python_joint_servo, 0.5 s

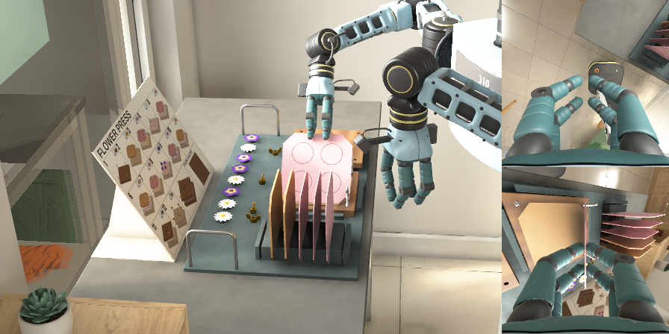R joints 92 113 -99 130 -64 60 123, 344 -312 163, 26 56 -79, 34 71 62, 1, tips 19 -8 131, 19 9 132, -19 8 131, -19 -9 131. L joints 115 66 -89 115 -69 107 -37, 391 260 316, 0 0 -100, 0 -100 0, 8, tips 19 12 131, 19 -12 131, -19 -12 131, -19 12 131. Torso joints 688. Base. Camera 931 1372 1028, -21 -86 -47, -96 27 -5
right.servo_j([1.601, 1.975, -1.735, 2.277, -1.121, 1.054, 2.145])
right.gripper.move(0.001)
right.move_thumb(0.019, -0.008, 0.131)
right.move_index(0.019, 0.009, 0.132)
right.move_middle(-0.019, 0.008, 0.131)
right.move_ring(-0.019, -0.009, 0.131)
left.servo_j([2.014, 1.143, -1.546, 2.010, -1.211, 1.874, -0.646])
left.gripper.move(0.008)
left.move_thumb(0.019, 0.012, 0.131)
left.move_index(0.019, -0.012, 0.131)
left.move_middle(-0.019, -0.012, 0.131)
left.move_ring(-0.019, 0.012, 0.131)
torso.move(0.688)
base.move(0.000, 0.000, 0.000)

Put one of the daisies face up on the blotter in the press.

right.servo_j([1.601, 1.973, -1.734, 2.277, -1.121, 1.055, 2.148])
right.gripper.move(0.019)
right.move_thumb(0.019, -0.018, 0.131)
right.move_index(0.019, 0.019, 0.131)
right.move_middle(-0.019, 0.018, 0.131)
right.move_ring(-0.019, -0.017, 0.131)
